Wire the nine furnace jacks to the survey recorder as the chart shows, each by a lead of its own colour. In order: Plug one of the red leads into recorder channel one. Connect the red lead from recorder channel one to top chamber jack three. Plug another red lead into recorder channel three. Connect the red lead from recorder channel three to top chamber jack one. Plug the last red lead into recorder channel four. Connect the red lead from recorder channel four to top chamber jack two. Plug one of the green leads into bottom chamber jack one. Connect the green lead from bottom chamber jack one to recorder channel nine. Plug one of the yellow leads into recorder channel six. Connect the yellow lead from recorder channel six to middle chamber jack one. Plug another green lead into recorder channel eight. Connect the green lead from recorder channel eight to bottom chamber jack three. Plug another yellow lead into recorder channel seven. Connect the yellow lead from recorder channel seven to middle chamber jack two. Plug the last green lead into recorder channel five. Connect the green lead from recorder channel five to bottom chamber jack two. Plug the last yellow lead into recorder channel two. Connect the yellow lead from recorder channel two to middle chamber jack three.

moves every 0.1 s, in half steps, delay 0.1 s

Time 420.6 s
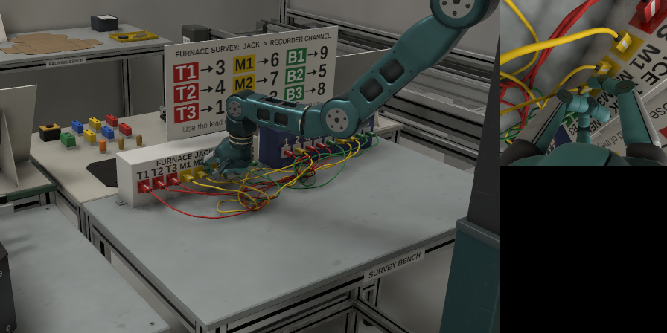C523 R487671640460572557458431559025t500529607i513508649m484509650e557610583

R492502509i507504498m493504498
Ri507504498m493504498
Ri506504503m495503502
Ri503502504m498501504
Ri500500504m503498503
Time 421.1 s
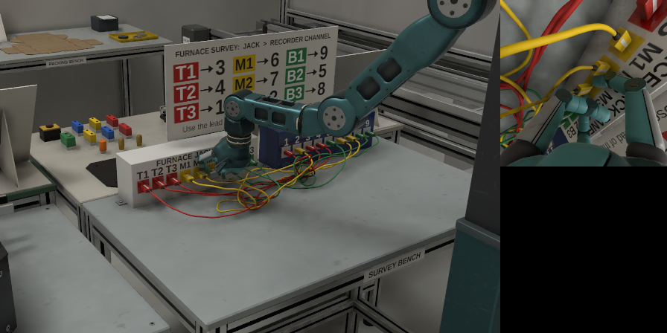C523 R486671641460572557458431559037t500529607i522513648m477513649e557609583

Ri499500503m504498502
Ri500500503m503498502
Ri501501503m499500501
Ri503502501m497502500
Ri505503499m494503498
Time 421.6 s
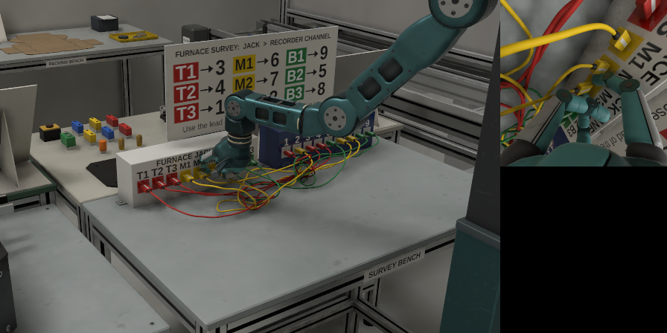C523 R486671641460572557458431559034t500529607i521512652m480512652e557609583

R500502500i507504498m493504498
R504500495i507504498m492504498
R510500488i507504498m492504500
R518502479i505503500m494503503
R524500473i503502502m499501503
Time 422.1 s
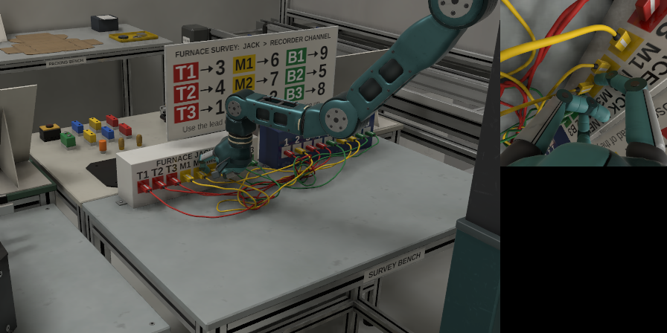C523 R487671640460572557458431559040t500529607i524514648m476514648e558611582

R524500476i499499503m504498503
R519500482i494496502m507496502
Ri494497502m505497502
R501500498499500502500i498499502m501500501
Rm498501500
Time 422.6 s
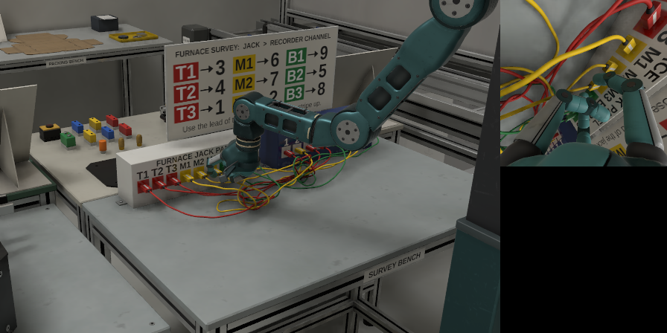C523 R491671635460572557458431559034t500529607i521512651m481511652e563615578

R500500500
Ri492495501m508495500
hold
Ri492495500
hold
